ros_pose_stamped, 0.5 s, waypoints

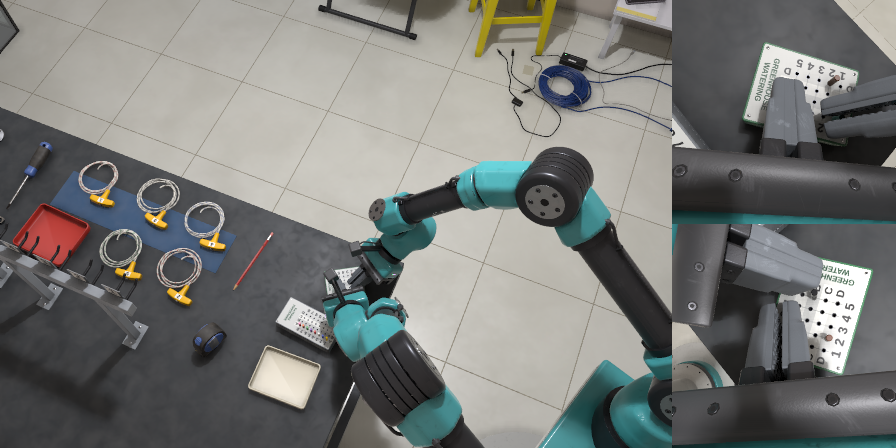R 668 -6 53, 22 73 -65, 96 -28 0, 4. L 691 32 47, 69 -44 -57, -54 -84 0, 0. Camera 258 444 1503, 33 -32 -89, -74 -67 -4
right_pose: {position: {x: 0.6684, y: -0.0056, z: 0.0530}, orientation: {x: -0.727, y: -0.543, z: -0.337, w: 0.252}}
right_gripper: {position: 0.0035}
left_pose: {position: {x: 0.6909, y: 0.0319, z: 0.0472}, orientation: {x: 0.851, y: -0.247, z: 0.445, w: 0.130}}
left_gripper: {position: 0.0000}

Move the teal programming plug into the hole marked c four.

right_pose: {position: {x: 0.6685, y: -0.0056, z: 0.0702}, orientation: {x: -0.727, y: -0.543, z: -0.336, w: 0.253}}
right_gripper: {position: 0.0000}
left_pose: {position: {x: 0.6900, y: 0.0316, z: 0.0394}, orientation: {x: 0.854, y: -0.248, z: 0.439, w: 0.130}}
left_gripper: {position: 0.0014}
